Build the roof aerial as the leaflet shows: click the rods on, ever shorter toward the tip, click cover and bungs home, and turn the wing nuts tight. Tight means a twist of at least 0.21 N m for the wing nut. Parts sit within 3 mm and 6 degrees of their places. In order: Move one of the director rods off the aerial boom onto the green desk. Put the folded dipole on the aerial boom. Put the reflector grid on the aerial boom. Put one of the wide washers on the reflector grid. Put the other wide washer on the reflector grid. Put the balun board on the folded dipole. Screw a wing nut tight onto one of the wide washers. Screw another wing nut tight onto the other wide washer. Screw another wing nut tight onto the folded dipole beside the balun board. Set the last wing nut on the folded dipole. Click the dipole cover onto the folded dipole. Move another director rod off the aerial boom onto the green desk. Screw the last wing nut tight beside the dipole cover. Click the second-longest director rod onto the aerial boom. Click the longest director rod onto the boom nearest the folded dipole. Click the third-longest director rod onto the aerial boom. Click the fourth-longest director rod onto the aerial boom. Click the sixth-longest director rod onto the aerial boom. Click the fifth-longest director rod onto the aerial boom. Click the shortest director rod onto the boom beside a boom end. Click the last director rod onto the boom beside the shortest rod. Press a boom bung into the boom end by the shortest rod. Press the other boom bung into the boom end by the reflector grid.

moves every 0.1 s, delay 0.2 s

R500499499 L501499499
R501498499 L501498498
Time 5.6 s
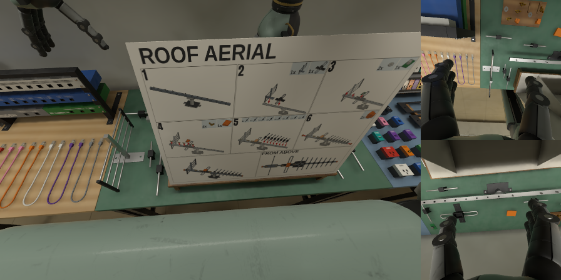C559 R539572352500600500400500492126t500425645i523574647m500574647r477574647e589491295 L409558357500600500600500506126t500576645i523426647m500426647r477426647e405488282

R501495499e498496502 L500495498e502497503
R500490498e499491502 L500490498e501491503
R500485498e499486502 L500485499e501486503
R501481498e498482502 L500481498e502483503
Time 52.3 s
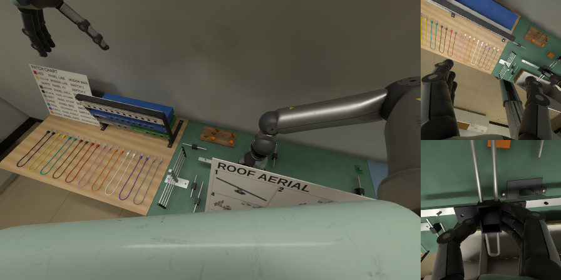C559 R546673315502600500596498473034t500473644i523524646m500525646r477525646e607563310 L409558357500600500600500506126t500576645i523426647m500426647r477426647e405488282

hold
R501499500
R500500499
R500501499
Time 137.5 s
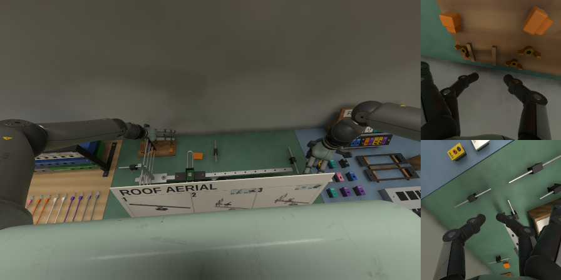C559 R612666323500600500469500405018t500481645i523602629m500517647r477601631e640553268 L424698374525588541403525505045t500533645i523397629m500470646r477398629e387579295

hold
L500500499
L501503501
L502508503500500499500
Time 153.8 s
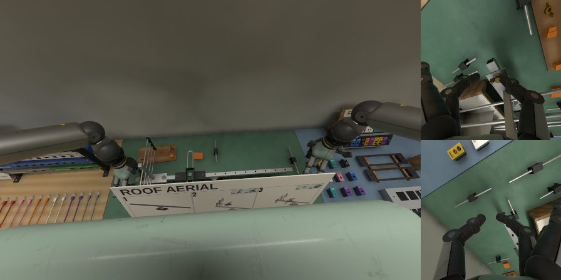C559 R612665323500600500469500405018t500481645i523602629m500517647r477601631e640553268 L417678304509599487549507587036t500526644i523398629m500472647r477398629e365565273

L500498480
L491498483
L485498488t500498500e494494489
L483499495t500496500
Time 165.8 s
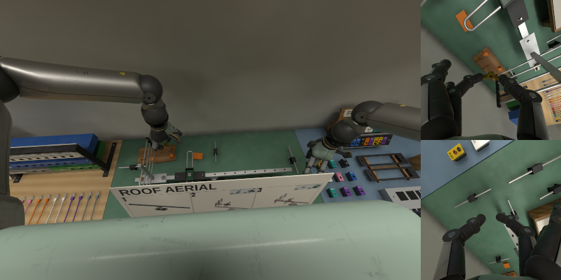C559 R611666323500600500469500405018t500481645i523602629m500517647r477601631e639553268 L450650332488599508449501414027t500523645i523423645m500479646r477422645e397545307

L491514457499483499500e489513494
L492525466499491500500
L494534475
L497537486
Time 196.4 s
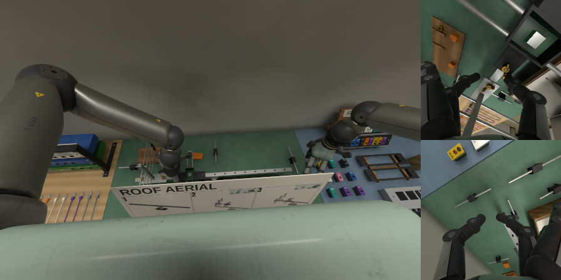C559 R611666323500600500469500405018t500481645i523602629m500517647r477601631e639553268 L453677312480598508548518414043t500533646i523402633m500472646r477398629e414559315

L509499515t500495499
L515500510t500494499
L518501503t500495499
L518502494
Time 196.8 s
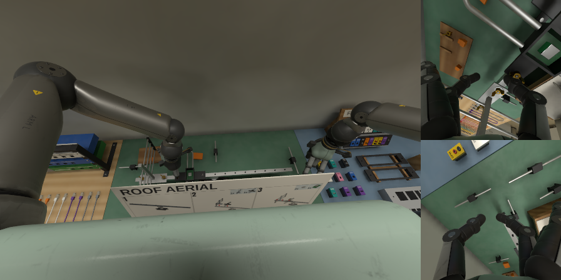C559 R612666323500600500469500405018t500481645i523602629m500517647r477601631e640553268 L455677319479597509548518414041t500532645i523402633m500472646r477398629e414557315

L515502488
L509502483
L501502480t500503501
L494501480t500504501
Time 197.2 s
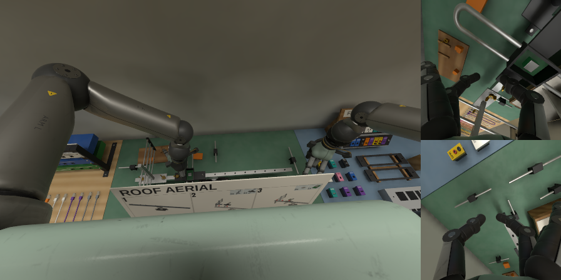C559 R611666323500600500469500405018t500481645i523602629m500517647r477601631e639553268 L461678316479597509548518414036t500526644i523402633m500472646r477398629e420559316

L487500483t500505501
L483500491
L481499499t500504501
L487499501
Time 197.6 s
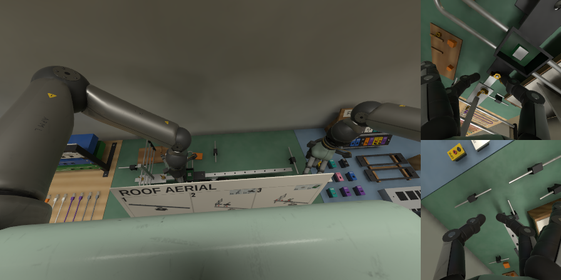C559 R611666323500600500469500405018t500481645i523602629m500517647r477601631e639553268 L459678310480598509548518414039t500529645i523402633m500472646r477398629e418560315

hold
Lt500498500
hold
L498500500t500497499
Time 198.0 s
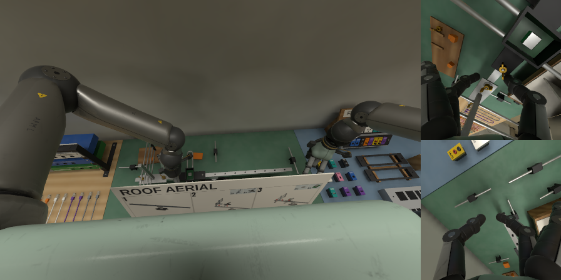C559 R611666323500600500469500405018t500481645i523602629m500517647r477601631e639553268 L455678310480598509549518414043t500533646i523402633m500472646r477398629e415559315

L497499502t500496499
L496499505
L495499508t500495499
L495499509t500494499
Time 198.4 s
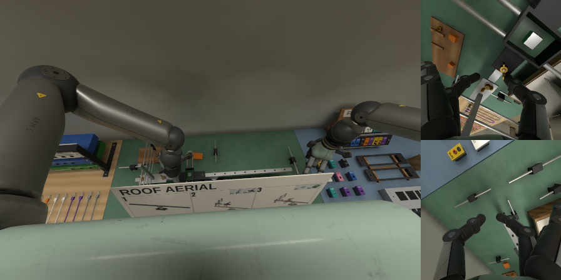C559 R611666323500600500469500405018t500481645i523602629m500517647r477601631e639553268 L455678311480598508548518414043t500533645i523402633m500472646r477398629e414559315

L496499510t500493499
L497498509
L499499501t500490498
L500500493t500488498
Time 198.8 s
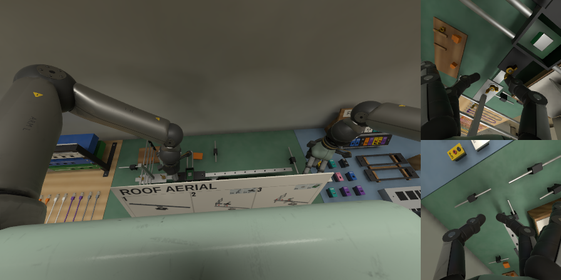C559 R611666323500600500469500405018t500481645i523602629m500517647r477601631e639553269 L453678314479598508548517414045t500535646i523402633m500472646r477398629e413559315

L500500492t500488498
L500500497t500491498
L499499505
L498498512
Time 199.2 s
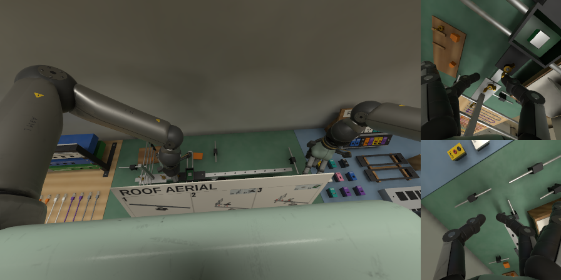C559 R611666323500600500469500405018t500481645i523602629m500517647r477601631e639553268 L454678311479598509548518414038t500528645i523402633m500472646r477398629e413559314

L499498516t500495499
L501498516
L503498515
L506499514t500489498
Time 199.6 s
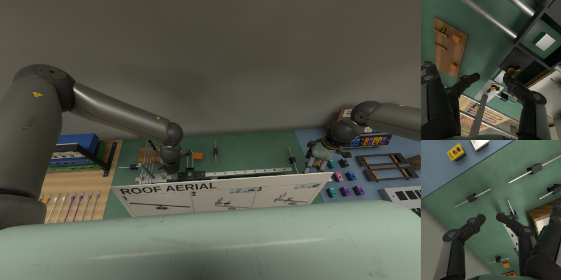C559 R611666324500600500469500405018t500481645i523602629m500517647r477601631e639553269 L453678315479598508548517414042t500533645i523402633m500472646r477398629e413559315

L506499512t500487497
Lt500485497
Lt500484497
Lt500483497
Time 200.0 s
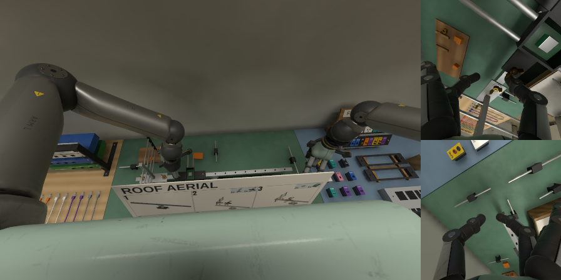C559 R612666324500600500469500405018t500481645i523602629m500517647r477601631e640553270 L454678317479597507546516413045t500535645i523402633m500472646r477398629e415558316

Lt500482496
Lt500481496
Lt500481496
Lt500480496
Lt500479495
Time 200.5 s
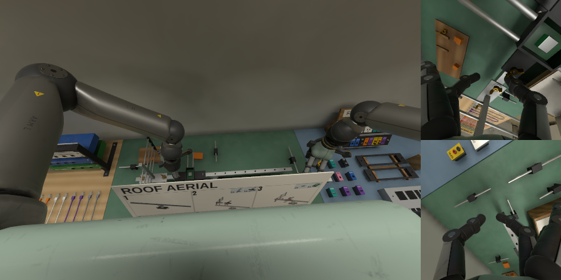C559 R612666324500600500469500405018t500481645i523602629m500517647r477601631e640553270 L454678317479597507546516413044t500534645i523402633m500472646r477398629e415558316

hold
Lt500479495
Lt500479494
L503499506t500478494
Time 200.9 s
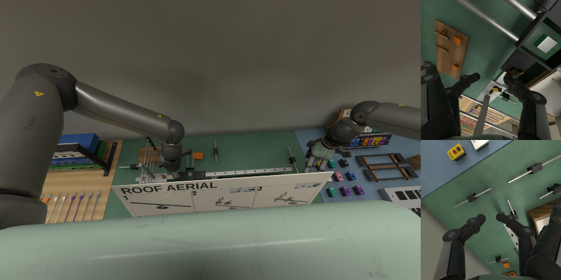C559 R612666324500600500469500405018t500481645i523602629m500517647r477601631e640554270 L454678317479597507546516413043t500533645i523402633m500472646r477398629e415558316

L501499500
L500499498t500479494
L499498497
L499496498t500486495
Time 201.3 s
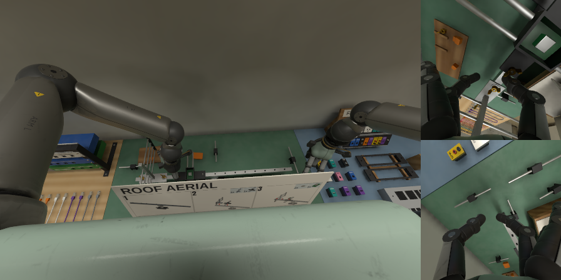C559 R612666324500600500469500405018t500481645i523602629m500517647r477601631e639553270 L454678315479598508547517413038t500528645i523402633m500472646r477398629e414559315

L499493499t500489496
L501489498t500497499
L502484497500497499500t500511503
L505478500500492499500t500515504
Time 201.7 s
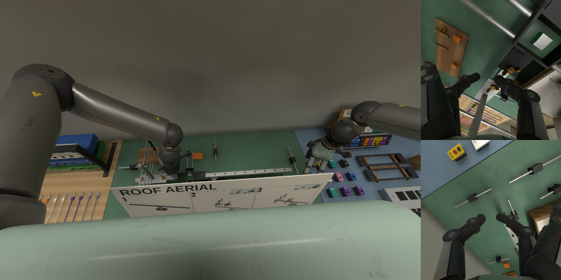C559 R612666323500600500469500405018t500481645i523602629m500517647r477601631e639553268 L454676313479597509548518414023t500514640i523402633m500472646r477398629e413558314

L508476505500487499500t500515504
L512483513500481498500
L516492522501474498500t500500501m500501500
L518502528501468498500t500494501m500505500
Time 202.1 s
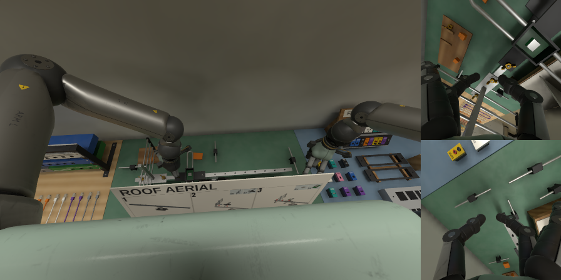C559 R612666323500600500469500405018t500481645i523602629m500517647r477601631e639553268 L456668314480598507557517420034t500524644i523402633m500472646r477398629e412553314

L518509532501465497500t500490500m500508500e516511504
L514511535502463497500t500496500m500511500
L510509538503462497500t500495500m500505500
L504507537503462497500t500496500m500505500
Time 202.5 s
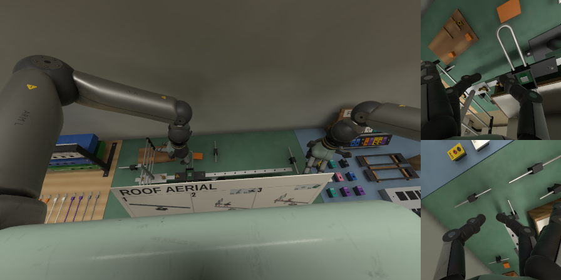C559 R611666323500600500469500405018t500481645i523602629m500517647r477601631e639553268 L463668325482598498587515453029t500523645i523402633m500476647r477398629e417555316

L499506539504462498500t500497499m500503499
L495506539504462499500t500494498i500498498m500509497r500503503
L493508538504462499500t500499500i500496496m500502500r500500499
L493515534504463499500t500497499i500496497m500504499r500501501
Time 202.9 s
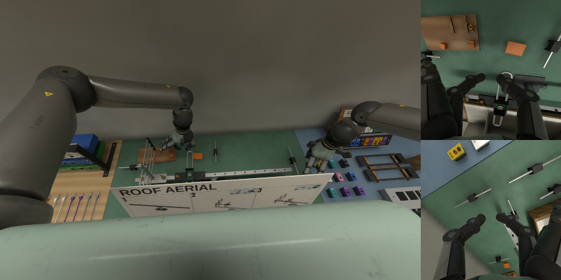C559 R611666323500600500469500405018t500481645i523602629m500517647r477601631e639553268 L466672342488599493599513509017t500518645i523402633m500483646r477398629e421561316

L493524527504466500500t500501501i500495496m500497502r500499499
L494535516503473501500r500497497
L492541506503482501500r500497497
L483535499502491500500
